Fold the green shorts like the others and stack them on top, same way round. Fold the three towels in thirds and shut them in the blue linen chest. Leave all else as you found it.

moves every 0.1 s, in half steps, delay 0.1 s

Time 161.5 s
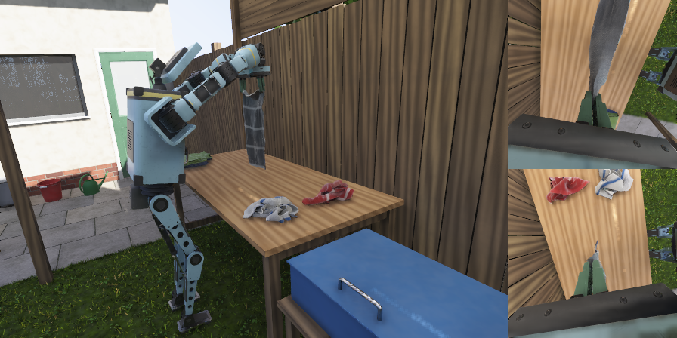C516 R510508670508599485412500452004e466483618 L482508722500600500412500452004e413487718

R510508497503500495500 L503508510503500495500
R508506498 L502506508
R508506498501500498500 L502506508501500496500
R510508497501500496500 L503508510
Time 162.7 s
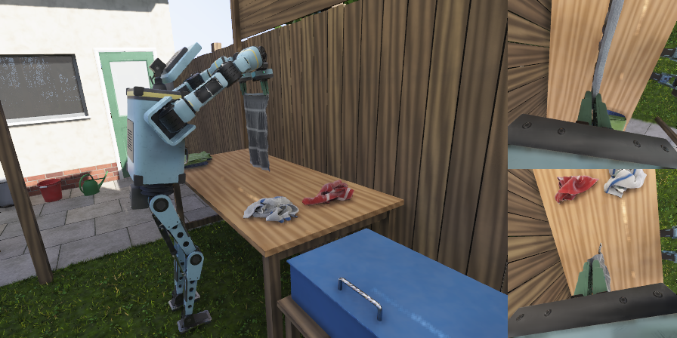C516 R515513669516598489413508452004e470484611 L484513727507600503413508452004e409489729

R498496499 L498496499502500499500
hold
hold
hold
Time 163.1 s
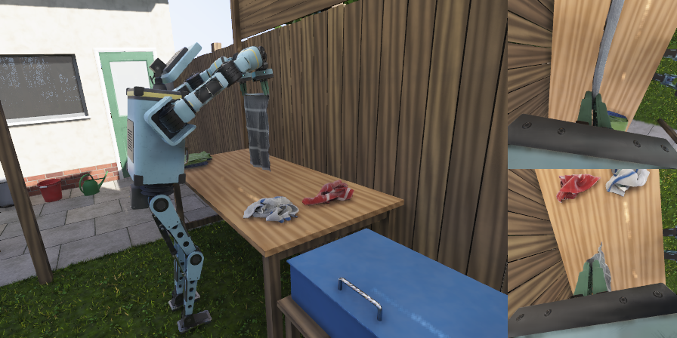C516 R516513669517598490413510452004e470484610 L484513728509600504413510452004e408489730

hold
hold
hold
hold
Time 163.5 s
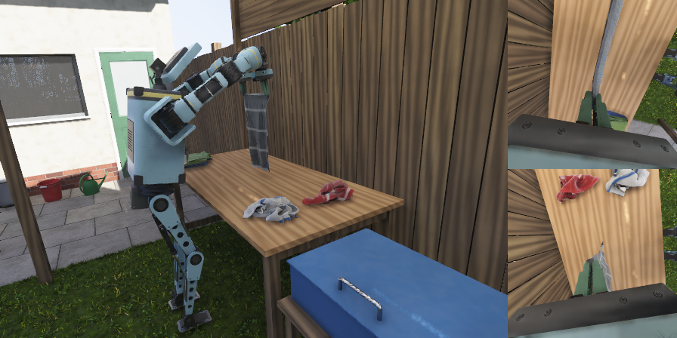C516 R516513669517598490413510452004e470484610 L484513728509600504413509452004e408489730

hold
hold
hold
R519510507502502493500 L516508512505500494500
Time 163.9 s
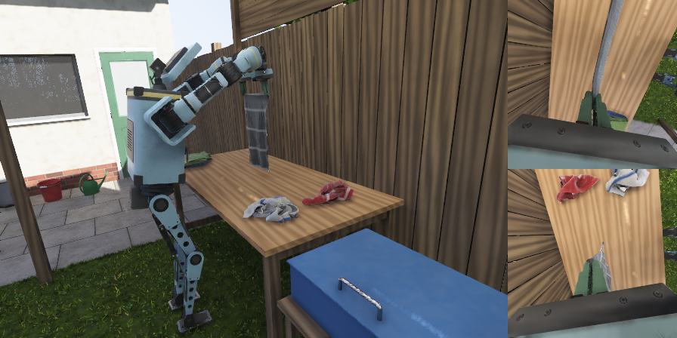C516 R516513669517598490413510452004e470484610 L484513728509600504413509452004e408489730

R534518517507502488500 L533518519507500489500
R535524521506500486500 L535522521509498487500
R532522517506500486500 L530520518509498487500
R525520513506500486500 L524520516509500487500
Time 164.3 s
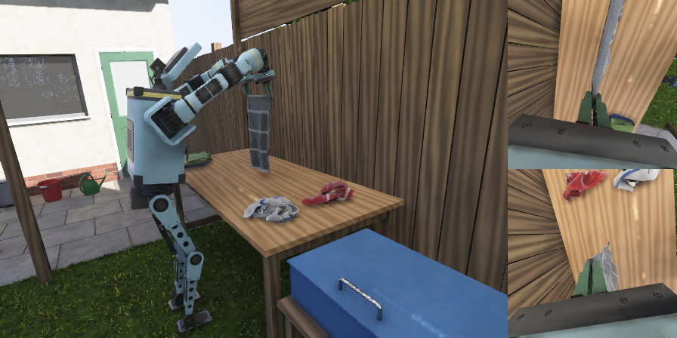C516 R520516671522597493413516453004e471486611 L488516730513599507413515453004e409491730

R520518511508500485500 L519520513508500485500
R515516508508502485500 L516518510508500485500
R512518507506500486500 L512516507509498487500
R510518505506500486500 L508516506509498487500
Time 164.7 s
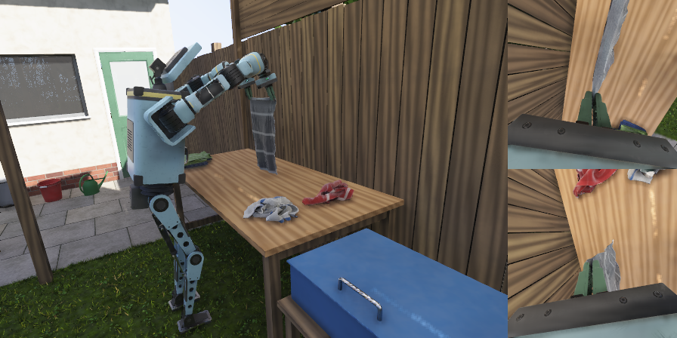C516 R525521675533594498416529454004e473487608 L494521733525596513416528454004e407493735

R505516503507500488500 L503516503507500488500
R497514497 L496516499
R489514493500500500500e502494485 L488514495500500500500e491498511
R480514487499500504500 L480514489499500504500e486492510
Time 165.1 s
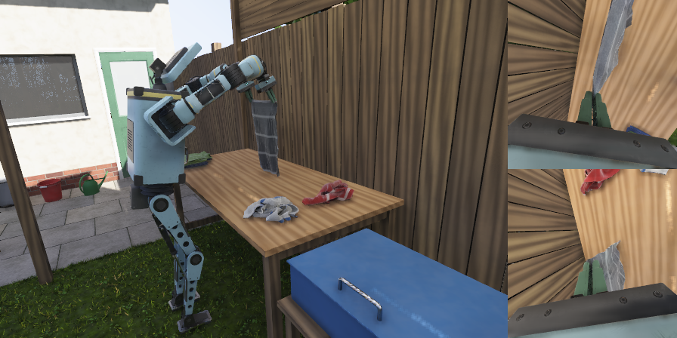C516 R526524675541591502419537455004e475487603 L495524733532593518418537455004e404494740

R472512483497500505500 L470512484499500504500e484496517
R465514481 L463514482497500505500
R463512480497500503500 L461512482497500505500
R463512480497500505500 L461512482
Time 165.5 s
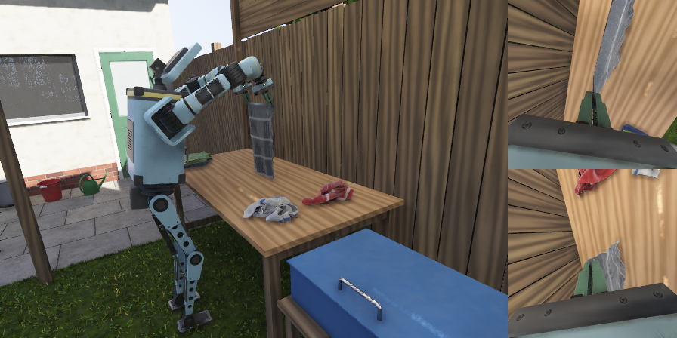C516 R520527672538592501418535455004e476486598 L489527730529594517417534455004e401494744

R465516479497500505500 L463514482499500504500
R467516481497502505500 L468516483497500505500
R468518483497502505500 L468518483497500505500
R468520483497500505500e501496481 L466520483498500507500
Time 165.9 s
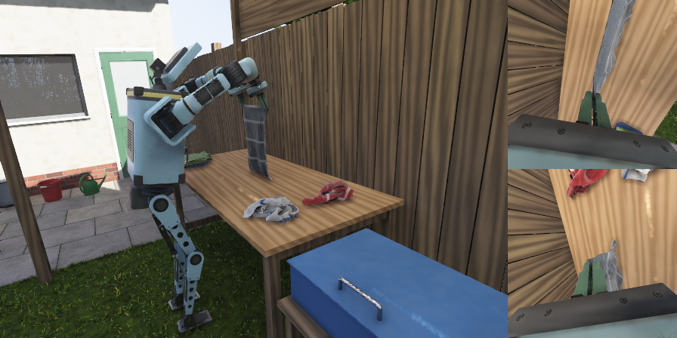C516 R512531668535594499417531454004e477486592 L481530726527595515417531454004e397495748

R468520483497500505500e499494482 L466518485498500507500e486498510
R468520483497500505500 L468520483497500505500
R469520480497500505500 L468518483497500505500
R469524480495500506500 L466524483498500507500
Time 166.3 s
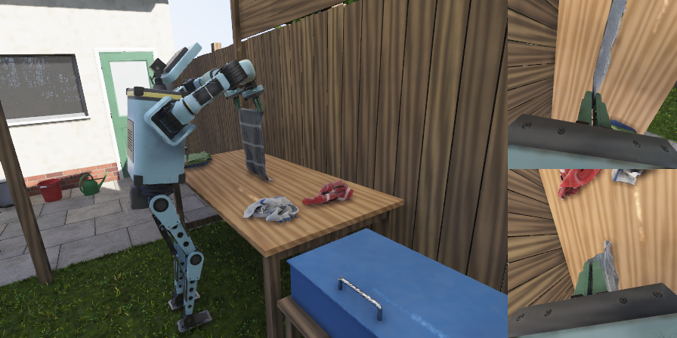C516 R505535664532595498416528454004e477485588 L474535722523596513415527454004e394495751

R470522482495500506500 L468524484497500505500
R470524484497500505500 L471524486497500505500
R470526484497500505500 L471526486497500505500
R472528483497500505500 L471528486497500505500
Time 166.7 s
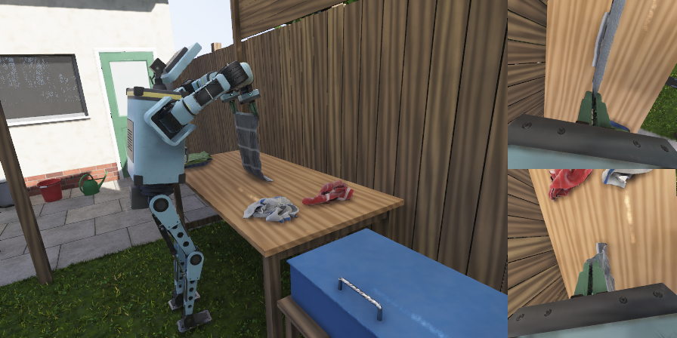C516 R498540660528596496415523453004e478486585 L467540718520597511415523453004e391497754

R475530485 L473528487497500505500
R475532487497500503500 L473532487499500504500
R475534485497500505500 L473534487499500504500e493506506
R475536487 L474536489499500504500e493506506
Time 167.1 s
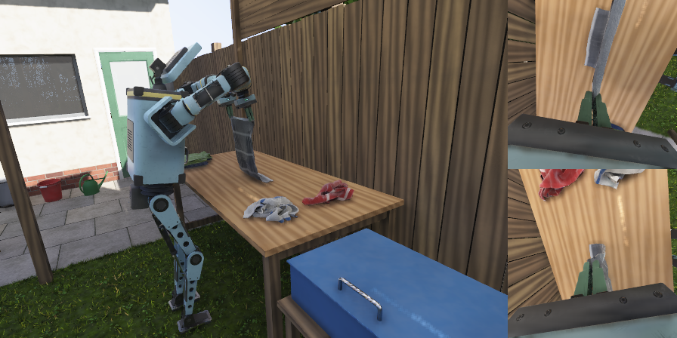C516 R492547657526596494414520453004e479488582 L460547715517598509414519453004e390500756

R477538486499502502500 L476536489499498504500
R477542486497502503500 L476540489497500505500
R478540488497500505500e504508499 L478540490
R480538489497500505500 L481540491499500504500
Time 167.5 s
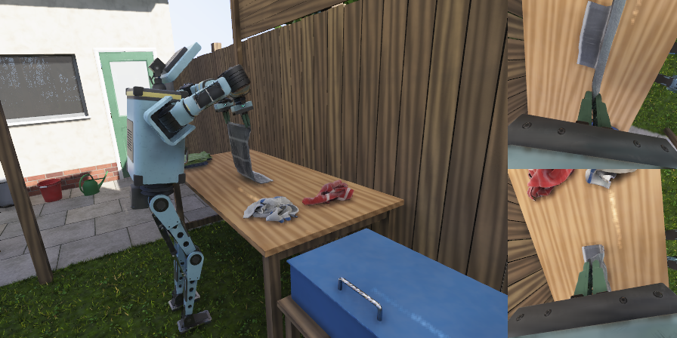C516 R486555654524597493414518453004e480491581 L455555712514599508413516453004e388502758

R482538489497500503500 L481538491
R484538490497500503500 L483538491499500502500
R484538490 L483538493497500503500
R485540492499500502500 L484540494497500505500
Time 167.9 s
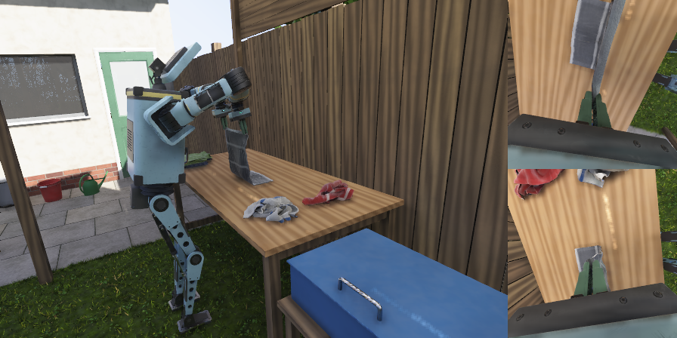C516 R482563652521597492413515452004e481493581 L451562710513599507413515453004e388506760

R487540491499500504500 L486540494499500504500
R489540491497500505500 L488540493499500504500e504512501
R489540493 L490540495
R490542495499500502500 L490540495499500502500
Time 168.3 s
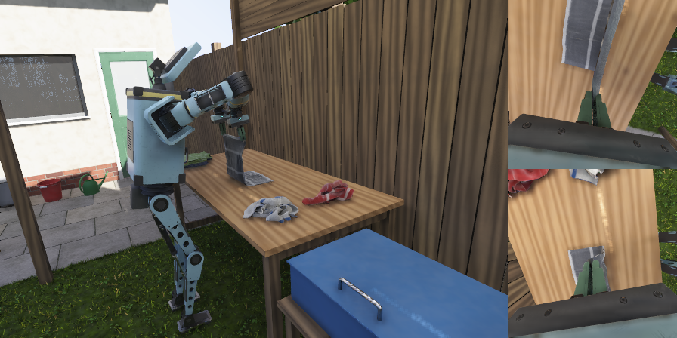C516 R479572649518598490413512452004e483497581 L447572708509599505413511452004e389510761

R492538494497500503500e505512509 L489538497499500504500
R494524495 L494522500
L498508501
R502500499500500500500
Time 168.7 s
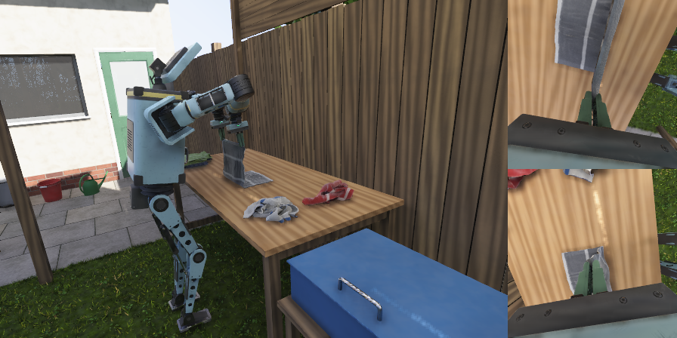C516 R477580648517598489413509452004e484500583 L445579707508600505413509452004e389514761

hold
hold
hold
B492500500
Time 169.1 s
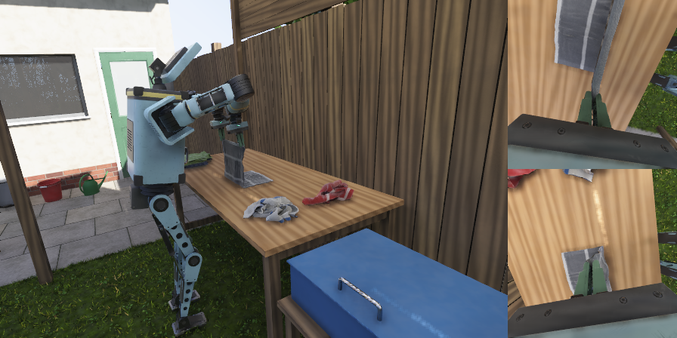C516 R477580648516598489413509452004e484500582 L445580707508600505413509452004e389514761

B477500499
L495498497 B462500499
B452500499
B451500498
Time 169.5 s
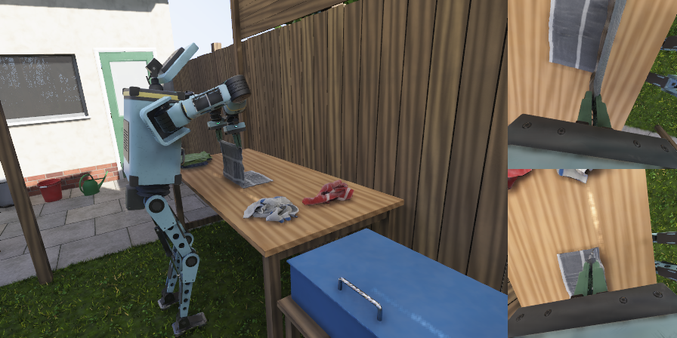C516 R473580646516598489412509452004e476500578 L441580704507600504412508452004e382514757

B459500498
B474500499
B490500500
hold
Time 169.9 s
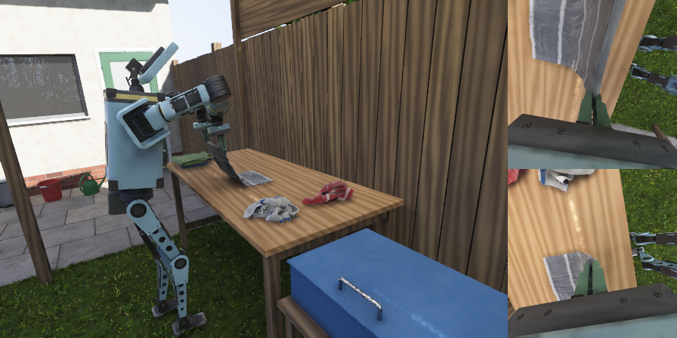C516 R452579634517598490412510453004e460500569 L421579693508600505412510453004e367514748

hold
hold
hold
hold
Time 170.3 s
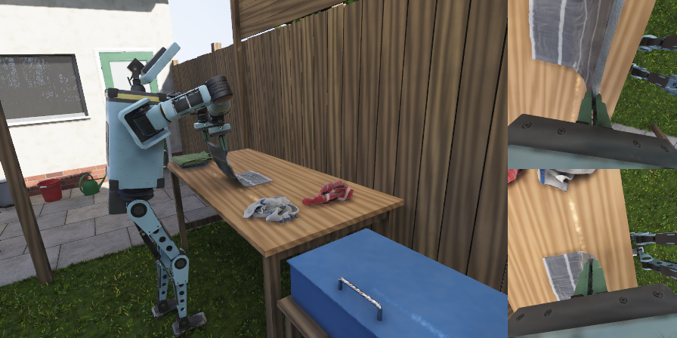C516 R454580635516598489412509453004e460500569 L423580694507600505412509453004e367514748

hold
hold
R500500500500500500500 L500500500500500500500
hold
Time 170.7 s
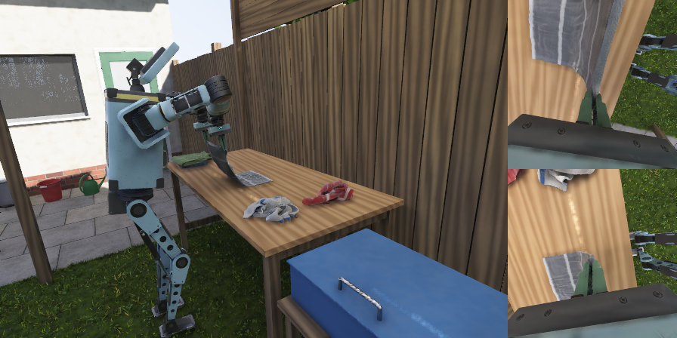C516 R453580635516598489412509453004e460500569 L422580694508600505412509453004e367514748

hold
hold
hold
hold
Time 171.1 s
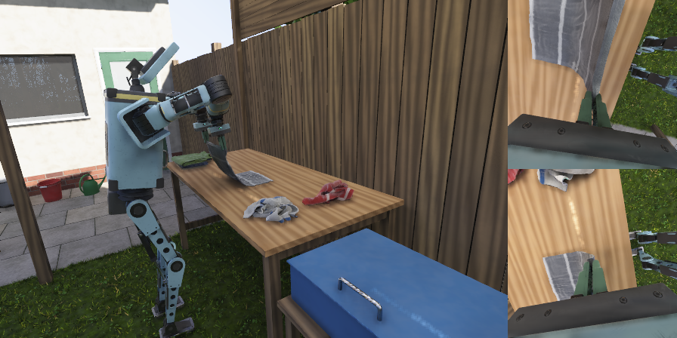C516 R453580635516598490412510453004e460500569 L422580693508600505412509453004e366514748

hold
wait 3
R500504500 L501504502
R500520500499500502500e497480518 L500520500499500502500e509548510
R500540500497500505500e488456537 L498540501499500504500e519594521
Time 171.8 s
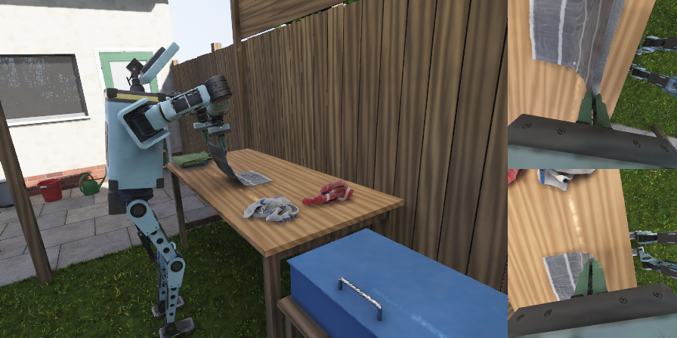C516 R453580635517598490412510453004e460500569 L422580693508600505412509453004e367514748

R498552501e482452551 L499554504499500504500e524614524
R499550502e474458554 L501552504e520610519
R500540500e477478540 L498542501e517590514
R499534498e483496526 L498534501e516576510
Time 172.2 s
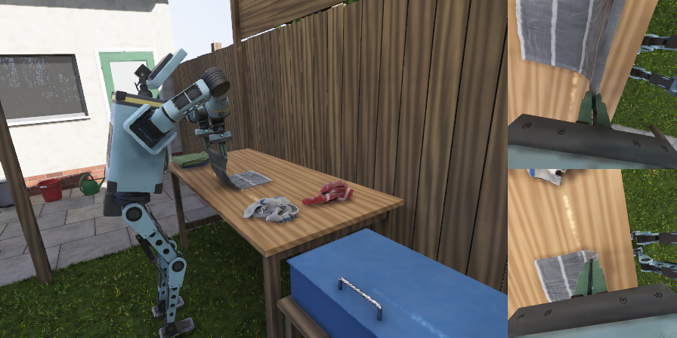C516 R453590635514598488412507452004e457491579 L422590693505600503412506453004e371537752

R501532498e487506519 L500532500502500499500e517574507
R501532498499500498500e488512514 L500532500502500499500e516572506
R500530500e487514512 L501532502501500498500e516574504
R500524500501500498500e487518506 L501526502501500498500e515572502
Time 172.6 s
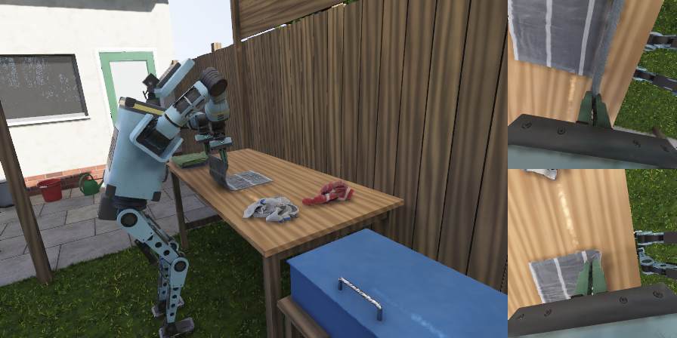C516 R453599635515598489412508453004e454492584 L422599693506600504412507453004e374554754

R500512500e488514495 L501512502e516558497
R502500499 L501500502502500499500e509532495
L500498500
L500500500
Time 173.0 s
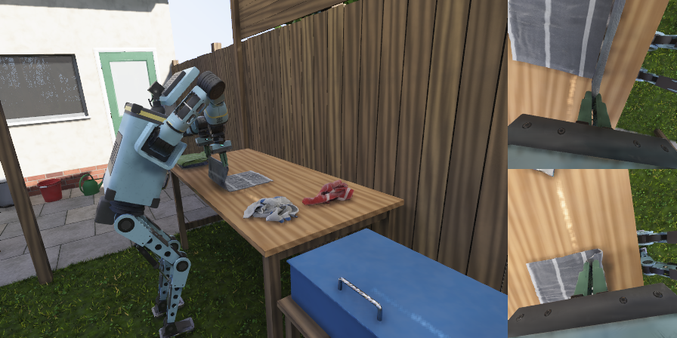C516 R453602635516598490412509453004e451495584 L422602693508600504412509453004e377566754

hold
hold
hold
hold
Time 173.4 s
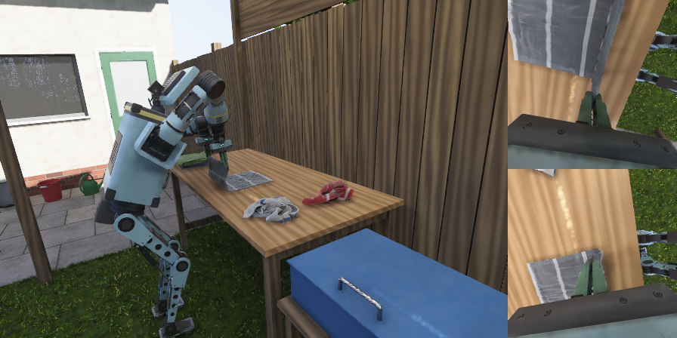C516 R453602635516598490412509453004e451495584 L422602693508600505412509453004e377566754

hold
hold
hold
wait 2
B492500500
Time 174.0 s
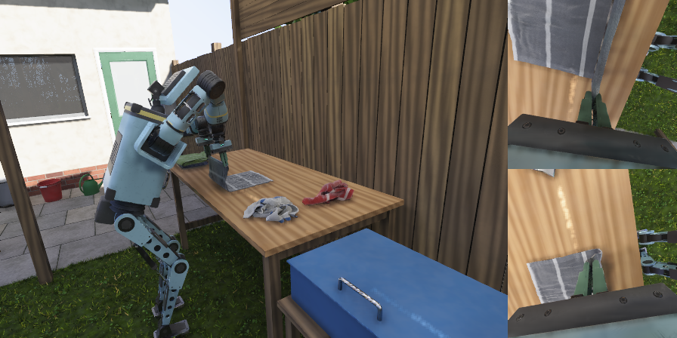C516 R453602635516598490412509453004e451495584 L422602693508600505412509453004e377566754

B477500500
B462500500
B452500500
B450500500
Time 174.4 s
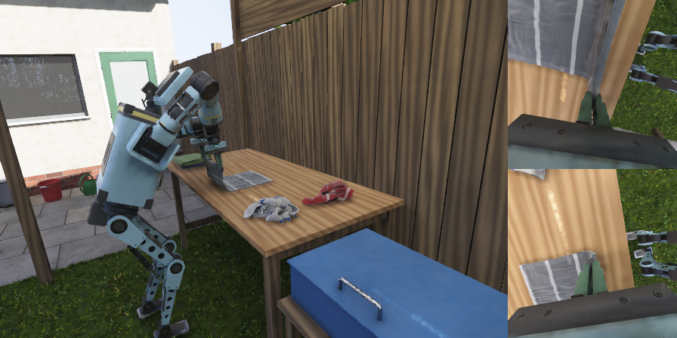C516 R446602631516598489412509453004e444495580 L415602690507600504412508453004e369566750

B457500500
B471500500
B488500501
hold
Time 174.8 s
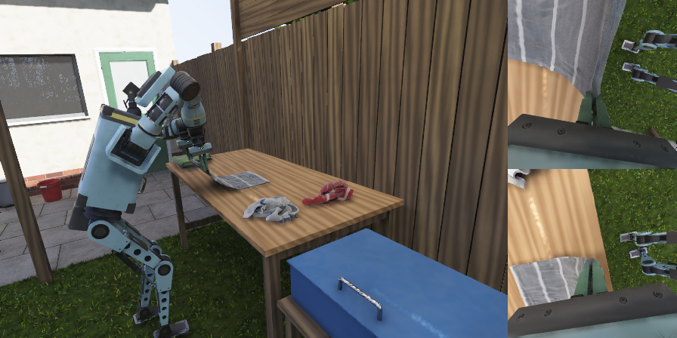C516 R427602621517598490413510453004e427495571 L396602679508600505412510453004e353566741

hold
hold
hold
hold
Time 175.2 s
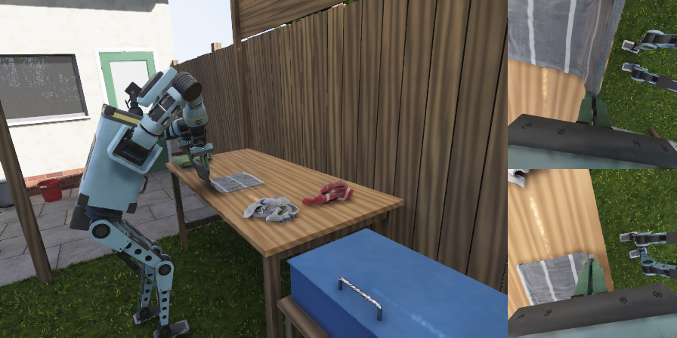C516 R429602622516598489412509452004e427495571 L398602680508600504412509453004e352566741

hold
hold
R500500500 L500500500500500500500
hold
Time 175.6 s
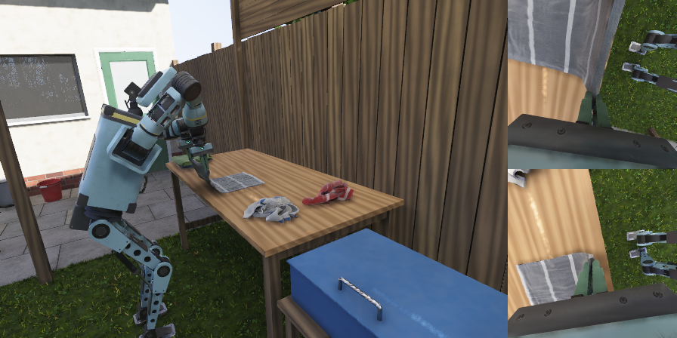C516 R429602622516598490412509452004e427495571 L398602680508600504412509453004e352566741

hold
hold
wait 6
R500502500500498500500 L500502500
R498510499500490500500e513514496 L498510499
